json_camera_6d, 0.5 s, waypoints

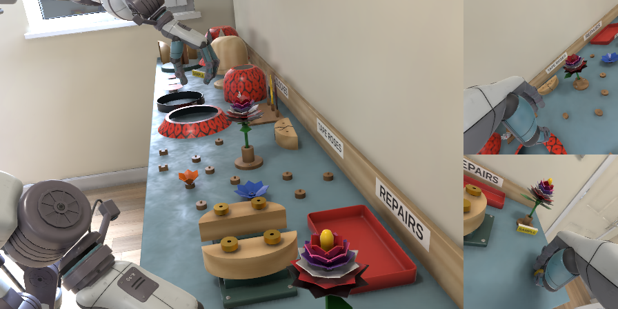R -67 277 577, 17 92 36, 90 1 -44, 6, tips 21 43 154, 34 69 155, 9 70 155. L -105 -222 1308, 10 91 40, -99 5 14, 47, tips 21 -24 153, 34 -92 155, 9 -92 155. Base. Camera 503, -10 -91 -40
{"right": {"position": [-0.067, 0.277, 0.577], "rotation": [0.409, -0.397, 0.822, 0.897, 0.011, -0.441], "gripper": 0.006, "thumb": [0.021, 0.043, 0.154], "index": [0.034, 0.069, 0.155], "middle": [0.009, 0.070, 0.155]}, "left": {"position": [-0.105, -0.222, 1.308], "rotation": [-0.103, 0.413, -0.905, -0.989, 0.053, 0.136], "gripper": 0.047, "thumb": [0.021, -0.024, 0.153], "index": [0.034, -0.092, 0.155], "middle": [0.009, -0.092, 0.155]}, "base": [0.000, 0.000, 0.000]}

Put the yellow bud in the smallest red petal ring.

{"right": {"position": [-0.068, 0.266, 0.574], "rotation": [0.409, -0.397, 0.822, 0.897, 0.011, -0.441], "gripper": 0.000, "thumb": [0.022, 0.048, 0.152], "index": [0.033, 0.065, 0.154], "middle": [0.009, 0.068, 0.154]}, "left": {"position": [-0.105, -0.222, 1.308], "rotation": [-0.103, 0.413, -0.905, -0.989, 0.053, 0.136], "gripper": 0.047, "thumb": [0.021, -0.024, 0.153], "index": [0.034, -0.092, 0.155], "middle": [0.009, -0.092, 0.155]}, "base": [0.000, 0.000, 0.001]}
